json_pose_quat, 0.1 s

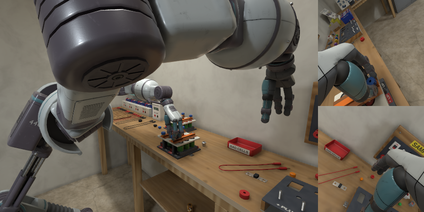R 582 -636 313, 0 0 -100, 100 0 0, 119, tips 21 -14 152, 30 130 154, 6 130 155. L 546 -185 114, -1 -1 -100, 8 100 -1, 16, tips 22 -40 153, 33 -77 155, 8 -76 154. Base. Camera -54 -834 464, 60 77 -20, 78 -62 -3
{"right": {"position": [0.582, -0.636, 0.313], "rotation": [0.001, 0.707, 0.707, 0.000], "gripper": 0.119, "thumb": [0.021, -0.014, 0.152], "index": [0.030, 0.130, 0.154], "middle": [0.006, 0.130, 0.155]}, "left": {"position": [0.546, -0.185, 0.114], "rotation": [0.006, -0.040, -0.999, 0.005], "gripper": 0.016, "thumb": [0.022, -0.040, 0.153], "index": [0.033, -0.077, 0.155], "middle": [0.008, -0.076, 0.154]}, "base": [0.000, 0.000, 0.000]}

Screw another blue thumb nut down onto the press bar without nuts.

{"right": {"position": [0.583, -0.637, 0.312], "rotation": [0.000, 0.707, 0.707, 0.000]}, "left": {"position": [0.547, -0.187, 0.112], "rotation": [0.011, -0.200, -0.980, 0.005], "gripper": 0.001, "thumb": [0.022, -0.052, 0.149], "index": [0.032, -0.070, 0.152], "middle": [0.008, -0.073, 0.153]}}
